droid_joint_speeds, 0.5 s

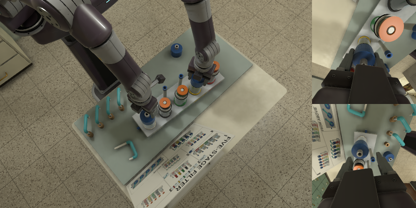R joints -15 46 32 76 0 25 93, 479 -79 1060, 1 0 -100, -98 -21 -1, 72. L joints -1 62 25 66 -1 27 -67, 517 183 1001, 0 1 -100, -93 -36 0, 59. Torso joints 980. Base. Camera 716 -197 1854, -27 19 -95, 67 74 -4

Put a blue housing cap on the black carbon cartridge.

[-0.17, -0.10, 0.14, 0.18, 0.00, -0.22, -1.68, 0.19, 0.00, 0.01, 0.00, -0.01, 0.00, 0.01, -1.27, 0.48, 0.000, 0.000, 0.000, 0.000]
